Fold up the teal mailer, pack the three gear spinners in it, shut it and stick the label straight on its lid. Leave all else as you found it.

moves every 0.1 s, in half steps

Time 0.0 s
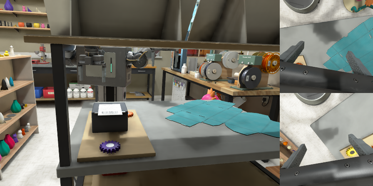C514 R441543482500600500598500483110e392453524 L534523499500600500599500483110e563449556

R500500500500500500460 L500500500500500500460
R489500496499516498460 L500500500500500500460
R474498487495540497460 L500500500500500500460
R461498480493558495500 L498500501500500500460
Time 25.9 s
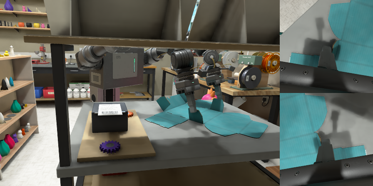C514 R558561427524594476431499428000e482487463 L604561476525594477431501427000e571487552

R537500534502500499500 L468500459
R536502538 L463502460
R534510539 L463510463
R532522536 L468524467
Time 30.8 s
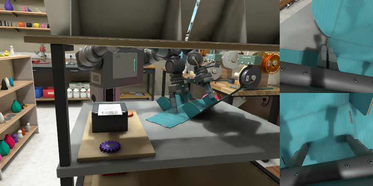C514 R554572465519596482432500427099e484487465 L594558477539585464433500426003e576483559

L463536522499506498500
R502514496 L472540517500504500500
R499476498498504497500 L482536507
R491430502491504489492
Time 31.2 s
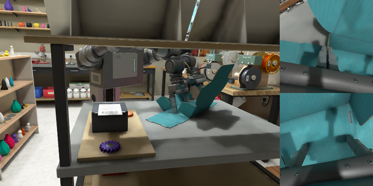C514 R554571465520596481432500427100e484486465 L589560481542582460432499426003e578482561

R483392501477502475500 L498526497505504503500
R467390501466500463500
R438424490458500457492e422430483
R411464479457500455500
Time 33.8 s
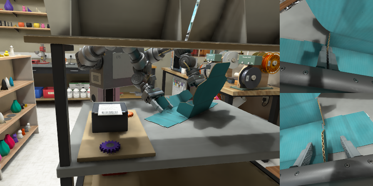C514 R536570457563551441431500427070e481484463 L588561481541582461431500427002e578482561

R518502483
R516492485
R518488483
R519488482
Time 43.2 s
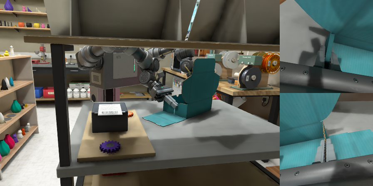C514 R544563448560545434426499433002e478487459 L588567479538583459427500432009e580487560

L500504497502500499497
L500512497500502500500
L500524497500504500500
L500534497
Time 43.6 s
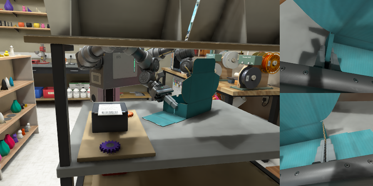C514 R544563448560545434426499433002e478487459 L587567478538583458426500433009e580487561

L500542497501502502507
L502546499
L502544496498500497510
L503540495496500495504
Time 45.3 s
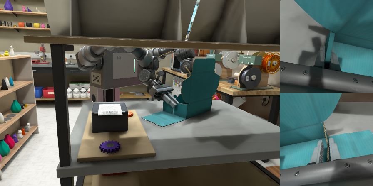C514 R544559448560545434426500433023e478481462 L587568478536584459425500434009e580488560

R471424470518496501500e377460432 L505496509494500499500
R460464434537492498474e318510384 L507498512492498503500
R451492406549490494500 L510502513492498506500
R448500403553488493500 L510500513493498508500
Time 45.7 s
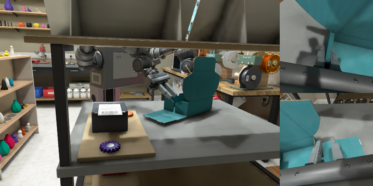C514 R537549438562557446428514432016e447479446 L588568480535583456426496433009e583488564

R443508410553488493500 L513500520493498508500
R441514414553486493500 L513500523492498509500
R437524415553486493500e379564476 L512500521492498509500
R438534419552488494500e413554487 L509500518492498509500
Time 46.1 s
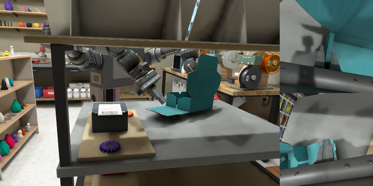C514 R525552420568569476435542436000e416493436 L591568484531582453427489432009e588489571

R469554458537492496500e464546490 L507500512
R511578507
R541584542 L501500502498500501500
R547574547
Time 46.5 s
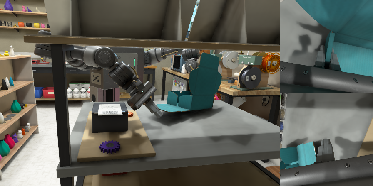C514 R524565418570570490438553442000e415501434 L592568486529582451428486432009e590490574

R532546533 L500500500503500495500
R514518517 L498500497511500488500
R505492506 L495500497515500483500
R508474507 L495500497515500483500
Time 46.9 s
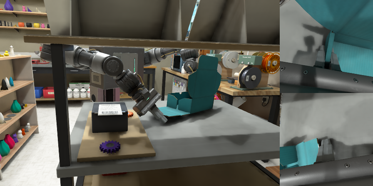C514 R528570422570570489438553442000e419504434 L592568485535583456427494432009e587488569

R518450516 L496500498510500490500
R528432529500500500518 L500500500
R537426537502500499500e530452512
R544434542503500498540 Le496492498
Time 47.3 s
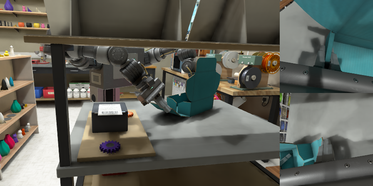C514 R533559426571570490439553442002e423497435 L592568485538583460427501431009e584487566

R547452547505500496500 L497498500499500498500
R550472550506500495540
R559496558508500494529 L491500492
R564524561508502494500
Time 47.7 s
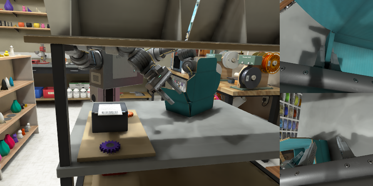C514 R542549436574567493441559444060e430492437 L592568486539584462428502431009e583486566

R563538557505502493500
R564552561503500495500
R568572563502498499500e576532509
R550604547e574536510
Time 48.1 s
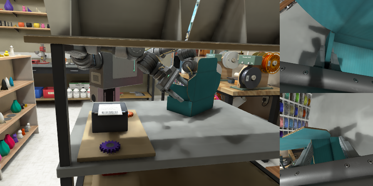C514 R555548447580559497448568448066e439496437 L593568487539584462428502430009e583486566

R523612523483502527500e581508522
R498608494463504547483e599472541 L497504487
R494600489453502560500e620450563
R512556503453498553460e629450579 L501504489
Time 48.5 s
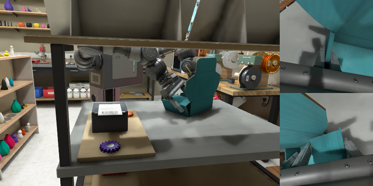C514 R557562449565574484435544438074e456492444 L591568486539583461428501431009e584486566

R507544505453500553490e627456588 L499498496
R495540494456500551490e616468591
R485536484467502536490e576486563
R480522478484502518460
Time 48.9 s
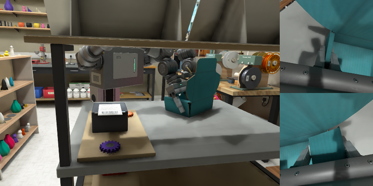C514 R557567450541583461428504431068e476484459 L591568486539583461428501431009e583486565

R478512476495502507490
R476508473497500505490
R484506480497500505490
R494506489
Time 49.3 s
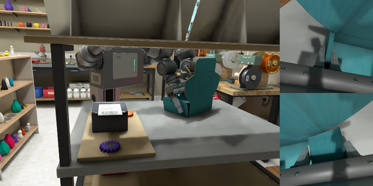C514 R555567448541582461428503431068e474484458 L590568484538583460427500431009e583486565

R498506494
hold
hold
R490506490497502505500
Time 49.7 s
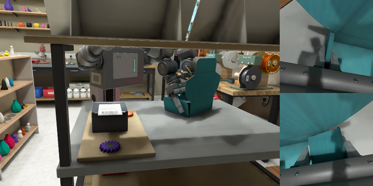C514 R556567448541583461428503431068e475484459 L591568485538583460427500431009e583486565

hold
L507498505
hold
hold
R502504503497502505516
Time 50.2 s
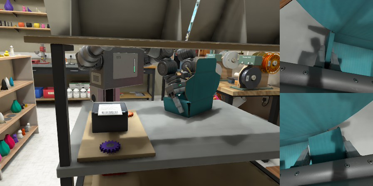C514 R556567449541583461428503431068e475484459 L591568484538583460427500431009e583486565

R512502518497502505528
R522500528500502503500
R528496532503502498528
R522484521514502486500
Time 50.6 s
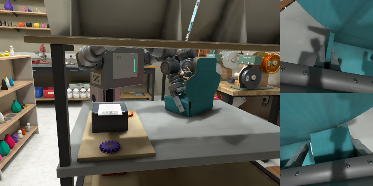C514 R561566454541583462427505432100e479484462 L592568485539583460427501431009e583486566

R513474513524500473500
R501460502536500461500
R495452497542500456500
R492446493545500454500e382534420
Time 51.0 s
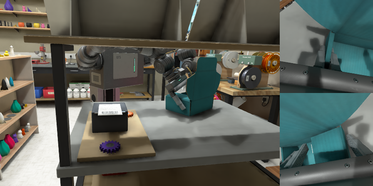C514 R561558454562576481432539438100e465487450 L591568485538583459427500431009e584486566

R491450492545500451500e383550427
R487456487545500451500e385566436
R485464484542500454500e398574449
R488478489528498470500e435554470
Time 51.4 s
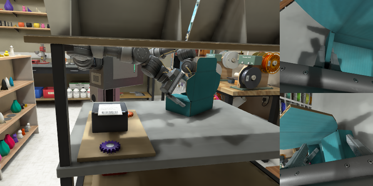C514 R558550451583555501451575455100e442499438 L591568485539583460427501431009e584486566

hold
hold
hold
hold
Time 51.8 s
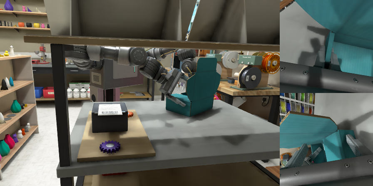C514 R558550452584554502453576456100e439502436 L592568485539583460427500431009e584486566

R493522488497500502460
R488542479494498505460
R491542482493498508460
R498526494492498509468
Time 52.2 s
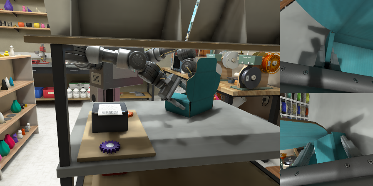C514 R556556448582557501450573453066e439504436 L591568485539583460428501431009e583486565

hold
R502502503497500502500
hold
hold
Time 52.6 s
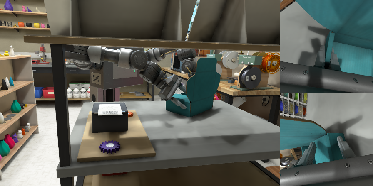C514 R557557448581559500449571451056e440503436 L591568485539583460428501431009e583486565

R501508502495500504500
R502516503492500509500
R505524506489500512500
R505526506486500514500
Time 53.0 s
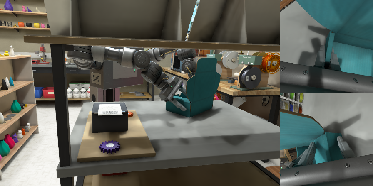C514 R557560449577563496445565447055e443502437 L591568485539583461428501431009e583486565

R506526508476500524500
R508526507466500537493e589440547
R508526507458500544500e608432565
R502526503455500546490
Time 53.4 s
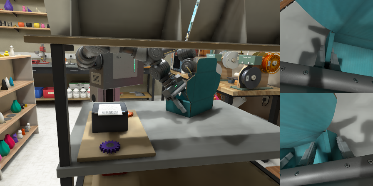C514 R558565450560578479432535435047e458492445 L592568485539583461428501431009e583486565

R496526498455500546490
R491524492457500545490
R486514486471500531490
R483506482487500513481
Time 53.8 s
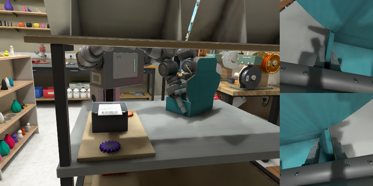C514 R556568449539583460428500431027e476485459 L592568485539583460428500431009e583486565

R481500479
R482498481499502498490
R493498491498502501490
R503500500497500502492
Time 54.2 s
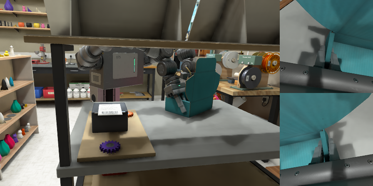C514 R554567447539583460427501431010e474485458 L591568485539583460428500431009e583486565

R507500502496500501493
R503500500497500500495
R499500498499500498495
hold
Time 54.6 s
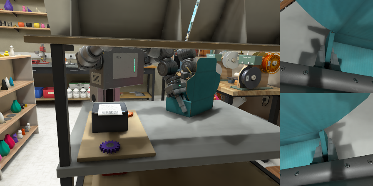C514 R555567447539583460428500431009e475485458 L591568485539583460428501431009e583486566

hold
R500512500500500500507
R500522500
R500532500
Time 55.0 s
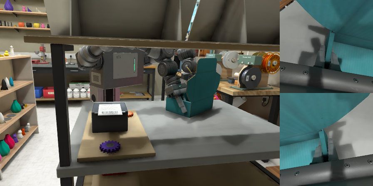C514 R555568447538583461428501431010e475485458 L591568485539583461428501431009e583486565

R500538500497500500507
R500542497
R500544497495500497510
R502542496492500493504 L502500496499504498500
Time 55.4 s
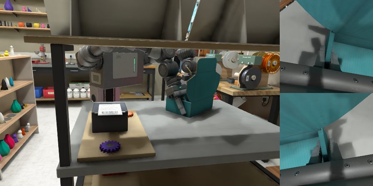C514 R555570448536586463428501431020e476487458 L591568486539583461428501430009e583486565

R501538494492500493497
R502522493 L502500496
R502506493e500496503
R505502493
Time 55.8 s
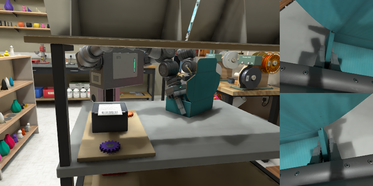C514 R554570448536586464428501431017e476486458 L591568485538583460428501431009e583486565

L500500497498504497500
hold
hold
R502510496493500495500
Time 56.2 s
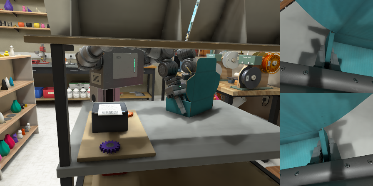C514 R555569447537585462428500431017e475485458 L591568485539583460427501431009e583486566

hold
L500500500
R502512496
hold
hold
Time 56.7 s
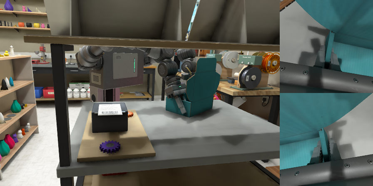C514 R555569447538584461428500431017e475485458 L591568485539583460428501431009e583486566

R502498496498500497509
R500480497 L500500497500500500517
R497446502498500497500 L499494498
R486418511500500500500 L497482500498498501500
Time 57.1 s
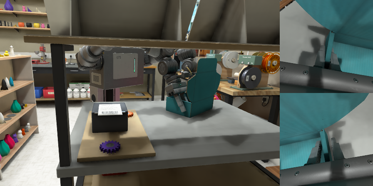C514 R555565447538584461428500431026e474483459 L591568485539583460428501431014e583486565

R460408514502502503500 L492456506
R432422511504504505500 L487434510
R402456499507506505500e423454477 L486422511
R379492489508508507500 L487424513502500499519
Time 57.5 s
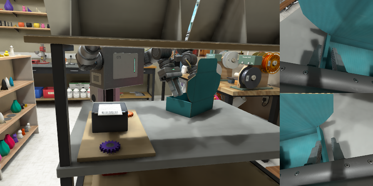C514 R543549449535586462427500432026e463471458 L590556487538583460428500430026e582479568

R365516485508508507500 L501434527
R364522486508508507540 L518446542500504500500
R364522486508510507540 L527450550501524502500
R366522489508510507540e394506467 L530448548504546502500
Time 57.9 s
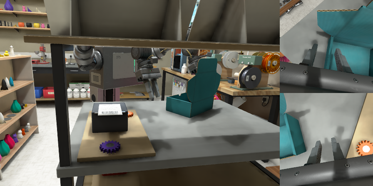C514 R516553446530589465423501436028e443471449 L591544493536583458424500435045e584472579

R365524488508510507540e391508472 L532440533504560502500
R364528486508508507532e389518476 L531436516504564502500
R365530485508508507500e386526479 L527432496504562502500
R365532485508508507500e382534484 L529432482506562501500
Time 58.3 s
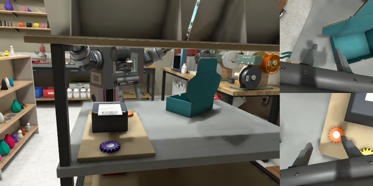C514 R489558444525591467419501441074e420474444 L598532498515585450404500472045e590470594

R374534486508508507500e387538490 L528432475506562501500
R382534487508508507500 L527438476506560501500
R400530490505508506500 L515458483503540500500
R423524493504506505500
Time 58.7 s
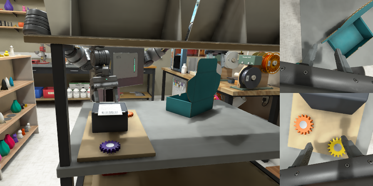C514 R466564442520593471416501446074e398482443 L603520493496587450400500509045e586467589

R455512498
R483504501 L502502503
hold
hold
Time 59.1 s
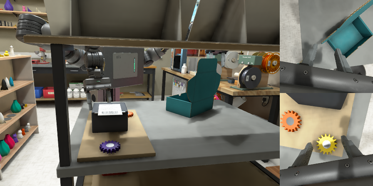C514 R460566441519594471415500447074e392486443 L603520493495587450401500510045e585467588

hold
hold
hold
R498498501 L500498503
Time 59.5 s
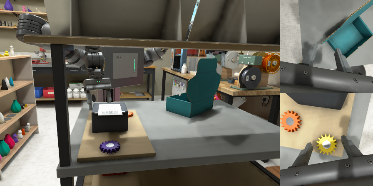C514 R460566441518594471415500447074e392486443 L603520493495587450401500510045e585467588

R497496502
L498498501
hold
hold
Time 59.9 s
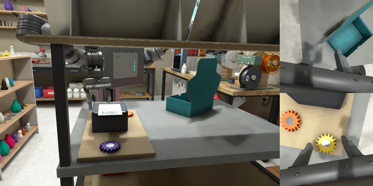C514 R459565442518594471415500447074e392485443 L603519493495587450401500510045e585466589

R500500500
R500500500500500500495
R500512503
R501526504
R501528504
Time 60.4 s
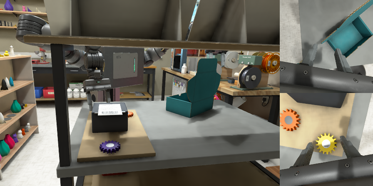C514 R460567442519594471415500447069e393487442 L602519493495587450401500510045e585466589

R500518500
R500506500
hold
R500502500500500500460
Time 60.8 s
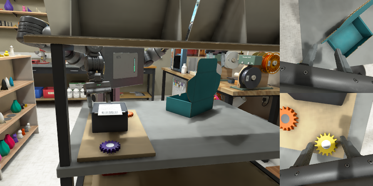C514 R460570442518594471415500447069e393488442 L603519493495587450401500510045e585466589

R500502500500500500460
R500502500500500500460
hold
R499502498500500500490
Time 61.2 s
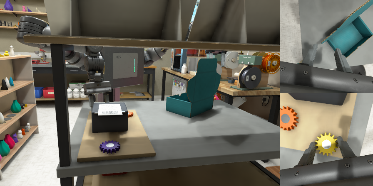C514 R460570442518594471415500447055e393488442 L603520493495587450401500510045e585466589

R499502498500500500490
R499502498500500500490
hold
R500500500
R500484500
R500464500
R498464501
